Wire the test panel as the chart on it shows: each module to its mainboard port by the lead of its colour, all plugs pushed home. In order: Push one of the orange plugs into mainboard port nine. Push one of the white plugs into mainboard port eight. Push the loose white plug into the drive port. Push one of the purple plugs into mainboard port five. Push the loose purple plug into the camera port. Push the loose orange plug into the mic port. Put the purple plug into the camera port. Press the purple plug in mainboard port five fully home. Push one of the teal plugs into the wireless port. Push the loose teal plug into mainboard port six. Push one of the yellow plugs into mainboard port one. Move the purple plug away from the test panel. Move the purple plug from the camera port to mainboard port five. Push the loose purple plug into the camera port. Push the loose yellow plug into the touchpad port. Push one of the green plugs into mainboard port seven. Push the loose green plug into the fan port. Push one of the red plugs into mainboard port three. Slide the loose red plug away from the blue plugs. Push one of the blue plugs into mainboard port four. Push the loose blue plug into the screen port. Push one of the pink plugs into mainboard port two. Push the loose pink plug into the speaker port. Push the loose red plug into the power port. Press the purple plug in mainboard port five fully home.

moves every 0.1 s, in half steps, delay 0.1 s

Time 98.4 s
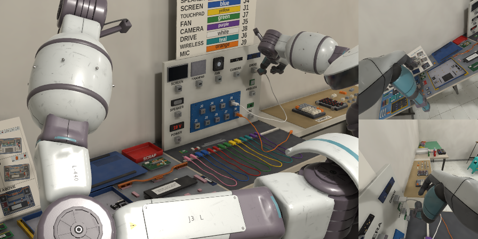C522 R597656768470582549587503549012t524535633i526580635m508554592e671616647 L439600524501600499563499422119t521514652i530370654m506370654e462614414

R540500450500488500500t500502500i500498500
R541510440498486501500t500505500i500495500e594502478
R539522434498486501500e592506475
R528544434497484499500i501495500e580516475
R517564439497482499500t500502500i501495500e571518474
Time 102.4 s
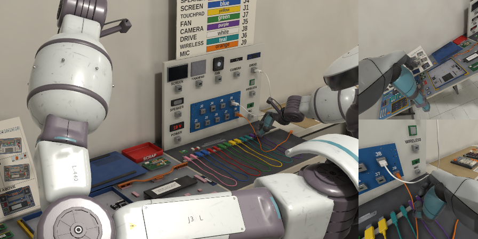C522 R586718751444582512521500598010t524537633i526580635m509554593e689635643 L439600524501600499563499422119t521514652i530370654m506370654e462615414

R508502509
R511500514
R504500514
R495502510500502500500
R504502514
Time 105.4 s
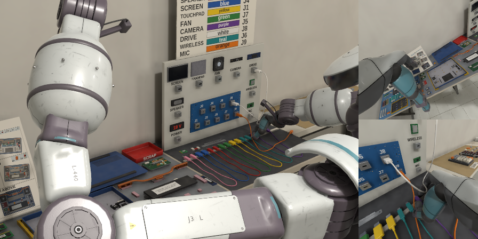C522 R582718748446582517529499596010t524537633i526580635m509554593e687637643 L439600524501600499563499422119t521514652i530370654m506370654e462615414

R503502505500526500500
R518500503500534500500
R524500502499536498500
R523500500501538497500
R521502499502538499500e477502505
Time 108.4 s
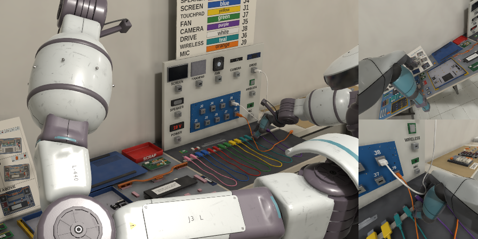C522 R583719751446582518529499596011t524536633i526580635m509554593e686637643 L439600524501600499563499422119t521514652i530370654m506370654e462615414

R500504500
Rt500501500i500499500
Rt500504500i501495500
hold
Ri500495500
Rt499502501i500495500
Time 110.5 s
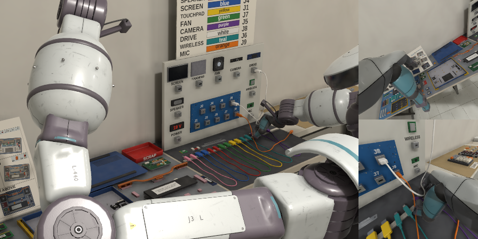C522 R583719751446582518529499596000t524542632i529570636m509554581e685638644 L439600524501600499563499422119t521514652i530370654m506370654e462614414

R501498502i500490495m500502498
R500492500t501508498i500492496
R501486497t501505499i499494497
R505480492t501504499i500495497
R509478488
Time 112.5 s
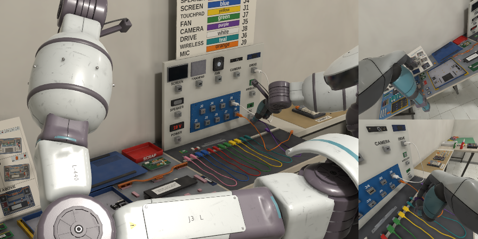C522 R576692722454582533559500581000t523543633i527570636m509556578e690627643 L439600524501600499563499423119t521514652i530370654m506370654e462615414

R429530548499516498500e390516522
R441532552499514498500e402518515
R444524555500514500500e403516510
R452524552500514500500e410518506
R456516550501512502500e417516501
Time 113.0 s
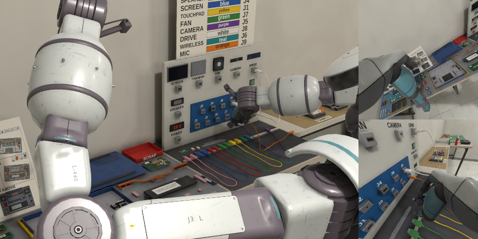C522 R556702736460584538570501571000t523543633i527570636m509556578e657633648 L439600525500600499563499423119t521514652i530370654m506370654e462615414

R465516542502510499500e431514498
R472508535502508499500
R484504519
R495498508
Rt502508496i502491495
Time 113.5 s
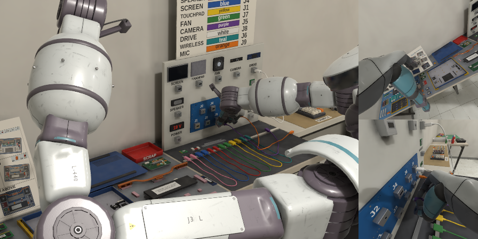C522 R548704745463584540575501566000t523543633i527570636m509556578e644635648 L439600525501600499563499422119t521514652i530370654m506370654e462615414

Rt501506498i501493497
Rt502505498i501494497
R498500501500502500500
R493492504504512500500t502506498i502493496
R489486505506520499500
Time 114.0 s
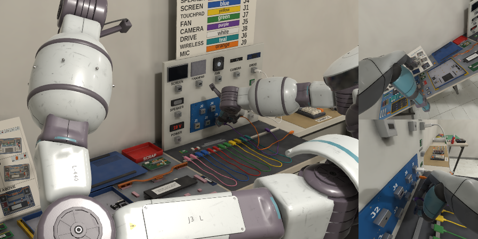C522 R549704746464583542576501565000t523542633i527570636m509556578e642635648 L439600525501600499563499422119t521514652i530370654m506370654e462615414

R489492505503514498500t501507497i501492496
R492498507t502508497i501491495
R497500507t501507497i501492496
R499500503i501493496
Ri502492496
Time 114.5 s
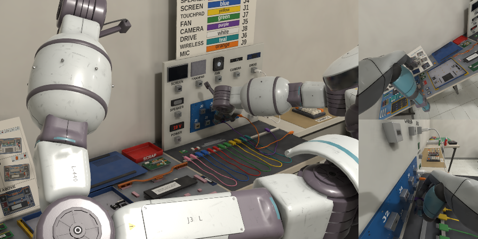C522 R547702747468583547581499558000t523543633i527570636m509556578e637636647 L439600525501600499563499422119t521514652i530370654m506370654e462615414

R499502503t502506498i502493496
R499504503
R501504502t502507497i501492495
R502504503t502509497i501490495
Rt502508497i501492495
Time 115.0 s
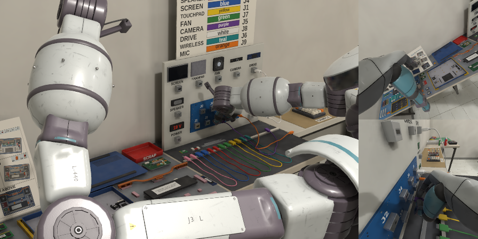C522 R547703747468582547581498558000t523543633i528570636m509556578e637636647 L439600524501600499563499422119t521514652i530370654m506370654e462615414

R501504502t502507497i501492496
R501504502t503508497i501491495
R500502504t503507497i501492496
R499500503t503506498i502493497
R496500500t503508497i502492496
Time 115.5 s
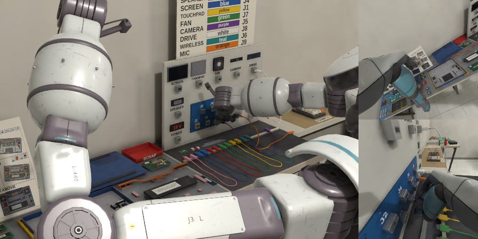C522 R547703748468582547581498558000t522543633i527570636m509556578e637636647 L439600524501600499563499422119t521514652i530370654m506370654e462615414

R493498500t503509497i502491495
R493500504t503510496i501490494
R494500506t503511495i501488493
Rt504512495i502487493
Rt504513494i503486492
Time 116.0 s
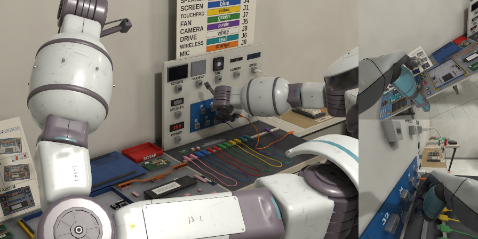C522 R547703748468582547581498558000t522543633i527570636m509556578e636637647 L440600524501600499563499422119t521514652i530370654m506370654e462615414

R495502503
hold
hold
R498500501
R502500499
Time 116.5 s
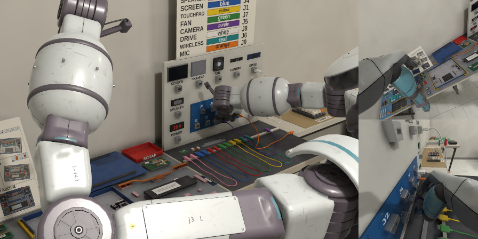C522 R547703748468582547581498558000t522543633i528570636m509556578e637637647 L440600524501600499563499422119t521514652i530370654m506370654e462615414

R504500495e504492502
R506500494t504511496i501488493
Rt504507497i501492495
Rt503506498i501493496
R499500498
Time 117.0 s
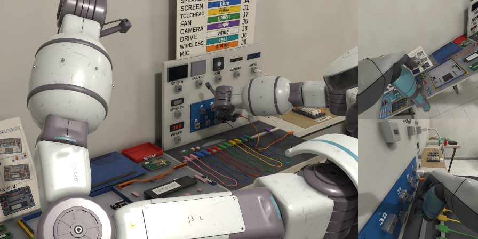C522 R548703747468582547581498558000t524543633i527570636m509556578e638635647 L439600524501600499563499423119t521514652i530370654m506370654e462615414

hold
hold
R493498500501508502500
R487496498501514502500
R489498497502510499500t502507497
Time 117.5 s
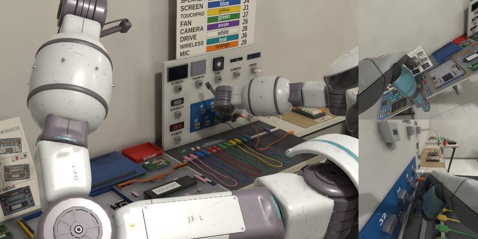C522 R547702747468582548583499556000t524542633i527570636m509556578e637636647 L440600525501600499563499422119t521514652i530370654m506370654e462615414

R494500501
Rt502508496i502491495
R502502503t502510496i502490495
Rt502511495i502489494
R501504502t502512495i502488493
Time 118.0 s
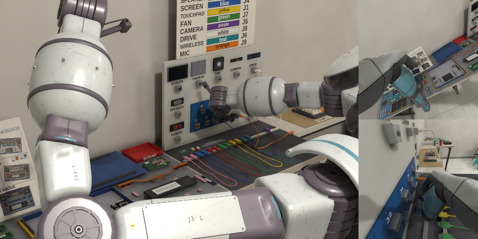C522 R546702747471582550585498553000t524542633i527570636m509556578e633636646 L440600524501600499563499422119t521514652i530370654m506370654e462615414

R501504502t502513494i502487492
R502504503t502512495i502488493
R502504503t502510495i502489494
R501506502t502511495
Rt503513495i503487493
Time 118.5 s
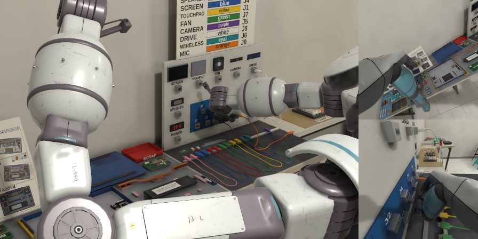C522 R547703747471582550585498553000t523543633i527570636m509556578e634637646 L440600524501600499563499422119t521514652i530370654m506370654e462615414

R499504503t502512495i502488493
R500504504i502487493
Rt502513494i502487492
Rt503513494
R499500503
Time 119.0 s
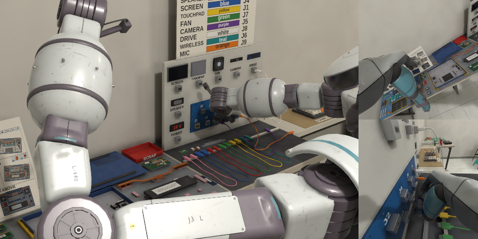C522 R547703748471582550585498553000t523543633i527570636m509556578e633637646 L439600524501600499563499423119t521514652i530370654m506370654e462615414

R497500502
R494500501
R493500504
R494500506
R494500506
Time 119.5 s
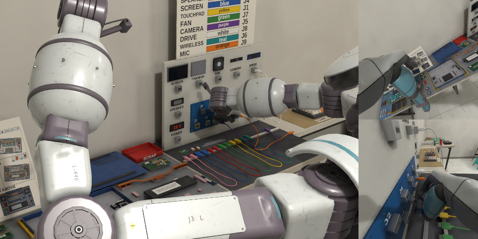C522 R546703748471582550585498553000t523543633i527570636m509556578e633637646 L440600524501600499563499422119t521514652i530370654m506370654e462615414

hold
hold
R496502505501496497500t504515493i503484491
R496500505504492495500t505519490i504481487
R496500505504490495500t505519490i503480487
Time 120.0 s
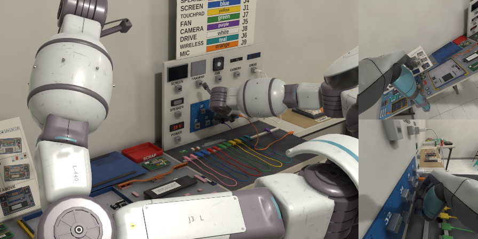C522 R546703748471582550584496554000t522544633i531569637m509556578e633637646 L440600524501600499563499422119t521514652i530370654m506370654e462615414

R497502507502490499500t505520490i500480487
R496504505500494507500t507520490
R496504505499500514500
R493504504500508512500i504479486e495500499
R490502503501516502500
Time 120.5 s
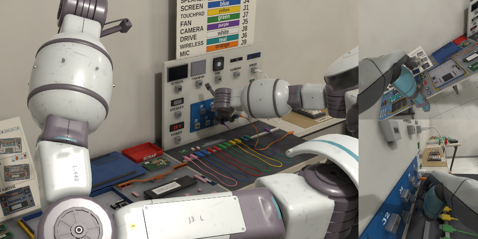C522 R546703749465579550582500558000t521543633i527570637m509556578e637638647 L440600524501600499563499422119t521514652i530370654m506370654e462615414

R489498505500512484500
R488496507497504472500
R491498508496492479500
R495500510499484494500
R495502510501492506500
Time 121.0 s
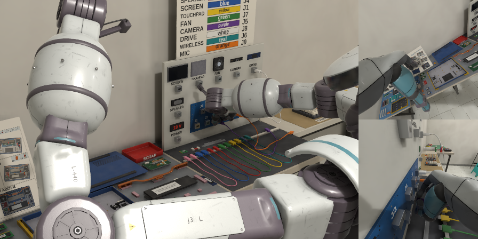C522 R546703749476584549581489557000t521544633i528570637m509556578e630637646 L439600524501600499563499422119t521514652i530370654m506370654e462615414

R494504509501504513500
R491504508500506512500
hold
hold
hold
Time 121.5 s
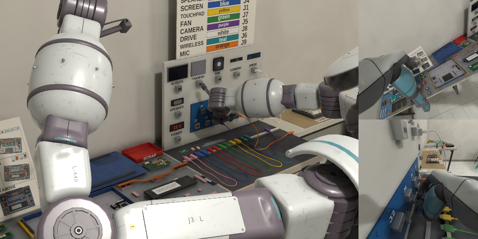C522 R545703749472582550583495555000t521544633i528570637m509556578e631637646 L440600524501600499563499422119t521514652i530370654m506370654e462615414

hold
hold
R498500501
R502500496t508517492i503482488
R510500485t508515493i503484489e521490504
R519498474t507512495i502487492m500500499e536488506
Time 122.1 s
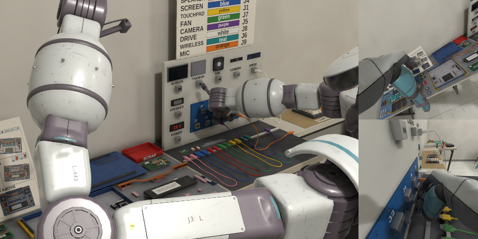C522 R545703749472582550583495555000t522543634i528570637m509556578e632637646 L439600525501600499563499423119t521514652i530370654m506370654e462615414

R525492468t504509496i502491494e542488507
R527488467e548488506
R530484465500498500500t501511495i501491495e555486506
R535486458t501512494i502490495m500500501e561486505
R539480453e565484503
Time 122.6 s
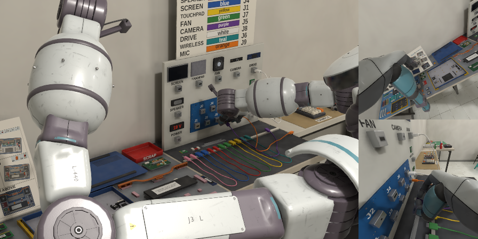C522 R554700738471581551583494556000t526542635i527569636m509556578e648633648 L439600525501600499563499422119t521514652i530370654m506370654e462615414

R546480449497498499500e571484501
R551478446e574484499
R557478447500498500500e581484495
R566478451500498500500e582484492
R576482459497498499500e590486487
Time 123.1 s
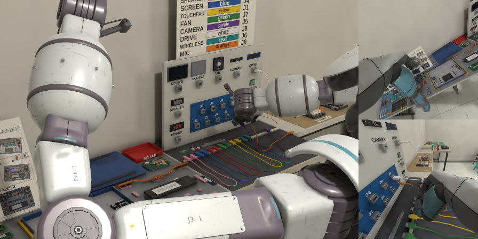C522 R567695725470581551582494557000t526542635i528569636m509556578e664630648 L439600524501600499563499422119t521514652i530370654m506370654e462615414

R584490477497498499500e587492485
R588502498499498498500e585496481
R585520521e575504480
R575534539498498501500t500511494i501491495e553508484
R558548549498496501500t500508496i501494497e533512489
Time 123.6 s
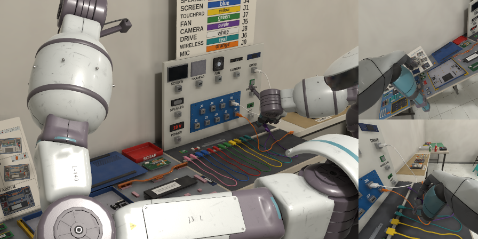C522 R589696724470582549581494559000t526542635i527569636m509556578e686628644 L440600524501600499563499422119t521514652i530370654m506370654e462615414

R541554557t500507496i501495497e511518495
R521558558500498500500t500508496i501494497e488520503
R503554559t500509495i501493496e472520508
R486548558502498499500t501510495i502492496e458520512
R475540555502498499500i502491495e447520513
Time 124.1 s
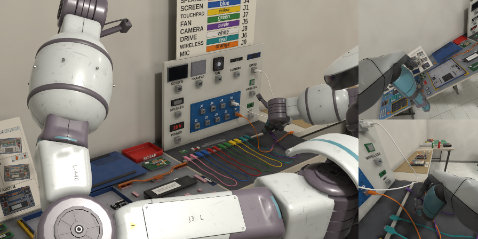C522 R596710740469582548579495561000t525542634i527570636m509556578e687633643 L439600524501600499563499423119t521514652i530370654m506370654e462614414

R467526553t501511494i502490494e442516512
R465516547501498502500e443514511
R468508540i502489494e450510510
R473508533
R482510520502500499500
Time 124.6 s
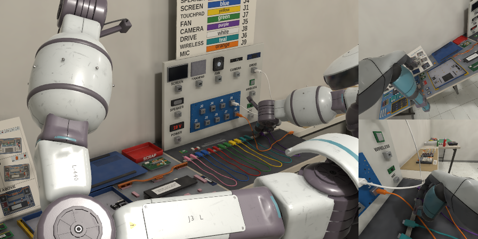C522 R588716753468582547578495562000t524543634i528570637m509556578e673637646 L439600524501600499563499423119t521514652i530370654m506370654e462614414

R491512508t501511495
R498510501t500507496i500494495m500499503
Rt500501498i499502498m500498509
Rt500496500i499508499m500499509
Rt500495500i499508499m500500508
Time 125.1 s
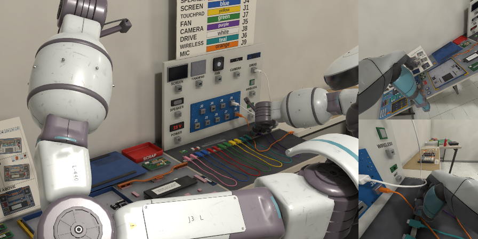C522 R587718754468582548578494562000t524543633i527571635m509554584e669639647 L440600524501600499563499422119t521514652i530370654m506370654e462614414

Rt500494500m500500507
Ri499502500m500500505
hold
R500498500t499499501
R500496500
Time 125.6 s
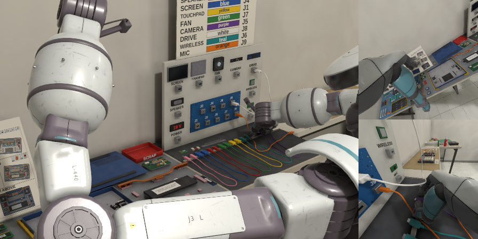C522 R586718754468582548578494562009t525537633i526579635m509554593e669639647 L439600524501600499563499422119t521514652i530370654m506370654e462614414

R502494496t500501500
R518486475
R531482455
R526486466
hold
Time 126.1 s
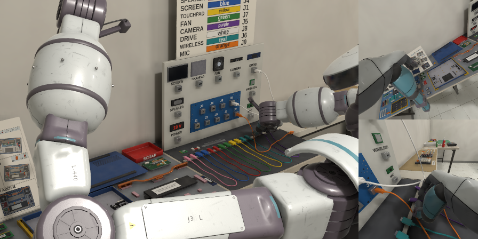C522 R591715748468582548578494562008t524538633i526578635m509554593e676637646 L439600525501600499563499422119t521514652i530370654m506370654e462614414

hold
hold
hold
hold
R503498498
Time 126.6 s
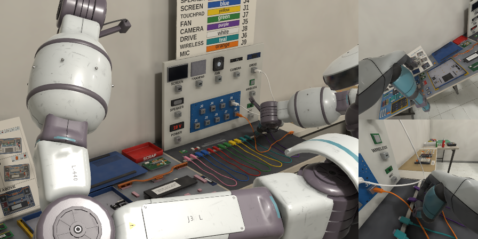C522 R591715748468582548578494562008t524538633i526578635m509554593e678637645 L439600525501600499563499422119t521514652i530370654m506370654e462614414

hold
R501500502
Re498492501
R500500500
hold
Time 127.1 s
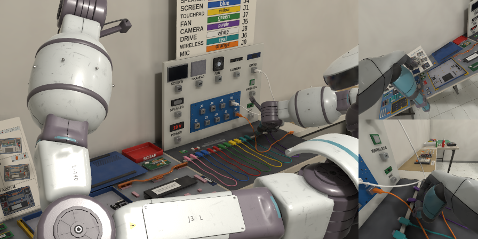C522 R591715748468582548578494562008t524538633i526578635m509554593e678636646 L439600525501600499563499422119t521514652i530370654m506370654e462615414

hold
R488508519495488503500
R477516535492480507500
R482520528496484505500
R492520510
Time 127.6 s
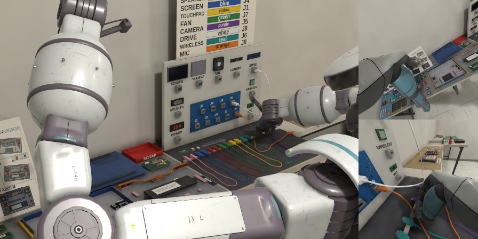C522 R588717752462582542573499569008t524538633i526578635m509554593e677637646 L439600524501600499563499422119t521514652i530370654m506370654e462615414

R498514501
R500506500
R500504500
R500504500
Rt499501501i500498500
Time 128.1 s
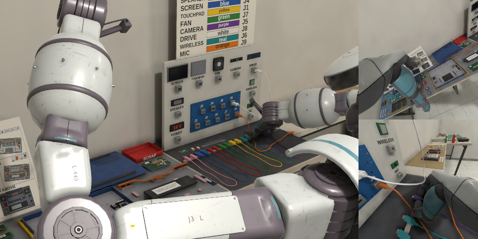C522 R587719752461582541572499570008t525538633i526578635m509554593e676638646 L439600524501600499563499422119t521514652i530370654m506370654e462615414

Rt499504500i500495500
hold
Ri501495500
Rt500502500i501495500
Rt500499500i501498499
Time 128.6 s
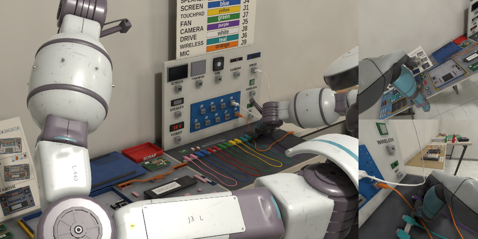C522 R587719752461582541571499570002t525541633i527573636m509554593e676638646 L439600524501600499563499422119t521514652i530370654m506370654e462615414

Rt500505498i501494497m500500497
Rt500509496i501491495m500499496
Rt500510496i501490495
Rm500500496
Rt501509497m500500496
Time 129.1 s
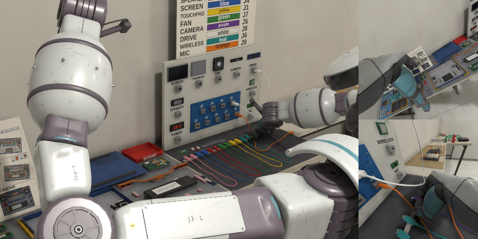C522 R587720752461582541572499570000t524542632i527571635m509554589e676639646 L439600524501600499563499422119t521514652i530370654m506370654e462615414

Rm500500496
Rm500500496
hold
Rt501509497m500500496
hold
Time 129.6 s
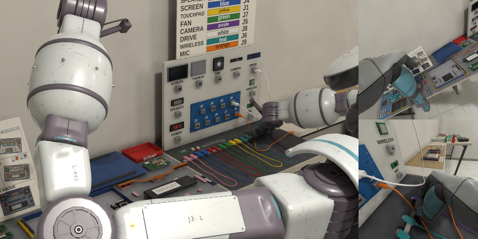C522 R587720752461582541572499570000t524543632i527571635m509554583e676639646 L439600524501600499563499422119t521514652i530370654m506370654e462615414

R500500500m500501497
R500498500
R500492500t501508497i501491496m500501498
R502486499t501505499i501494498m500501498
R506480494t501504499i501495498e510484501
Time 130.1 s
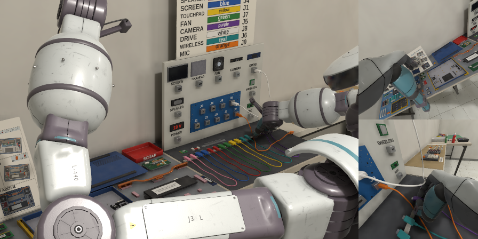C522 R588719752461582541572499570000t524543632i527571635m509555579e676638646 L439600525501600499563499422119t521514652i530370654m506370654e462615414

R507476489
R511470484
R516462481500502500500
R520454476
R522448470500502500500t501505499i501494497
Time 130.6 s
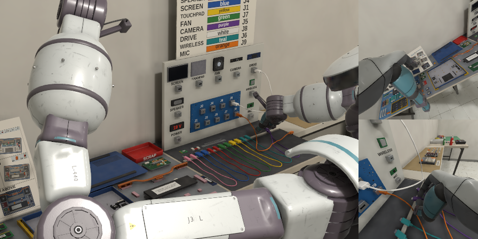C522 R591710748461582542572499569000t524543632i527571636m509556578e682634645 L439600525501600499563499422119t521514652i530370654m506370654e462615414

R523440465500502500500t501506498i501493496m500500501e542472488
R523432458498504501500t501507498i501492496e546468486 Le502498499
R516430448498504501500t502508497i502491495e541472487
R505438439t502509497i502490495e535480488 Le499504503
R478450434500502500500t502510496i502489494e510482497
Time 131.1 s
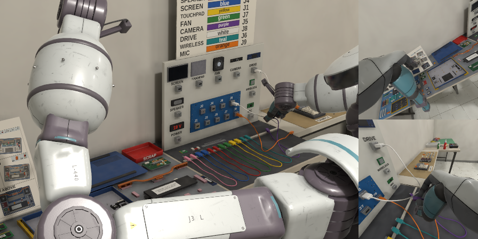C522 R596693736462582544574499567000t524543632i527571636m509556579e694628641 L439600524501600499563499422119t521514652i530370654m506370654e462614414

R452478429499504498500e483492506 Le500504504
R424498441500504500500e450498518
R411522458499504498500e424508525
R405532485499504498500e406512527
R407538509500504500500t502508497i502491495e398516525
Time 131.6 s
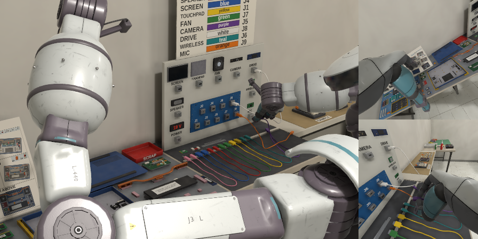C522 R580690722464581545576498564000t523543632i527571636m509556579e687626644 L439600524501600499563499422119t521514652i530370654m506370654e462615414

R416540532500504500500i502492496e404520519
R428536546i502491495e408520514
R436530553500502500500t502509496i502490494e412518509
R443526556501504502500t502510496i502489494e420518504
R451522553e422518503
